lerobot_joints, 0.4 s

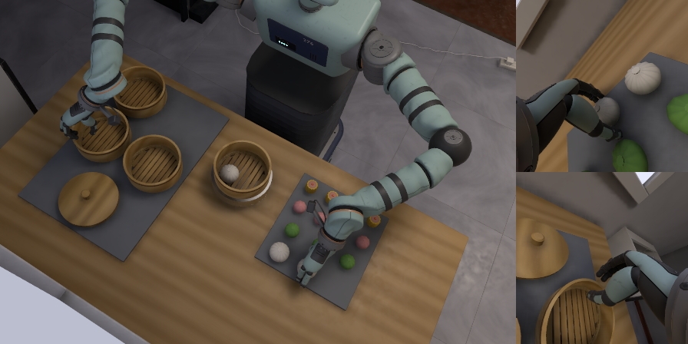R joints 126 68 -107 82 -128 89 -119, 685 -327 919, -1 0 -100, 71 -71 0, 28, tips 13 19 104, 18 59 105, 4 60 105. L joints 97 79 -85 93 87 -56 62, 664 321 822, 0 -1 -100, -100 0 0, 61, tips 12 -2 105, 17 -76 105, 3 -76 105. Torso joints 111. Base. Camera 1006 289 1916, -41 -17 -89, -50 86 7
{"right_j1.pos": 125.5, "right_j2.pos": 67.6, "right_j3.pos": -107.1, "right_j4.pos": 81.6, "right_j5.pos": -128.4, "right_j6.pos": 88.8, "right_j7.pos": -119.1, "right_grip.pos": 35, "right_thumb_x.pos": 12.7, "right_thumb_y.pos": 18.7, "right_thumb_z.pos": 104.1, "right_index_x.pos": 17.8, "right_index_y.pos": 59.0, "right_index_z.pos": 104.8, "right_middle_x.pos": 3.9, "right_middle_y.pos": 59.6, "right_middle_z.pos": 104.9, "left_j1.pos": 97.5, "left_j2.pos": 79.4, "left_j3.pos": -84.7, "left_j4.pos": 93.1, "left_j5.pos": 86.7, "left_j6.pos": -56.3, "left_j7.pos": 62.5, "left_grip.pos": 76, "left_thumb_x.pos": 12.3, "left_thumb_y.pos": -2.1, "left_thumb_z.pos": 104.7, "left_index_x.pos": 17.4, "left_index_y.pos": -76.0, "left_index_z.pos": 105.4, "left_middle_x.pos": 3.3, "left_middle_y.pos": -76.2, "left_middle_z.pos": 105.2, "t1.pos": 110.9, "forward.pos": 0.0, "left.pos": 0.0, "turn_left.pos": 0.0}

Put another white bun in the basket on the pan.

{"right_j1.pos": 125.5, "right_j2.pos": 67.6, "right_j3.pos": -107.1, "right_j4.pos": 81.6, "right_j5.pos": -128.4, "right_j6.pos": 88.8, "right_j7.pos": -119.1, "right_grip.pos": 35, "right_thumb_x.pos": 12.4, "right_thumb_y.pos": 18.4, "right_thumb_z.pos": 104.0, "right_index_x.pos": 17.7, "right_index_y.pos": 59.1, "right_index_z.pos": 104.8, "right_middle_x.pos": 3.9, "right_middle_y.pos": 59.7, "right_middle_z.pos": 104.9, "left_j1.pos": 97.4, "left_j2.pos": 79.3, "left_j3.pos": -84.6, "left_j4.pos": 92.9, "left_j5.pos": 86.7, "left_j6.pos": -56.3, "left_j7.pos": 62.4, "left_grip.pos": 68, "left_thumb_x.pos": 12.3, "left_thumb_y.pos": -6.6, "left_thumb_z.pos": 104.7, "left_index_x.pos": 17.4, "left_index_y.pos": -71.0, "left_index_z.pos": 105.4, "left_middle_x.pos": 3.3, "left_middle_y.pos": -70.7, "left_middle_z.pos": 105.2, "t1.pos": 110.8, "forward.pos": 0.1, "left.pos": -0.1, "turn_left.pos": 0.0}
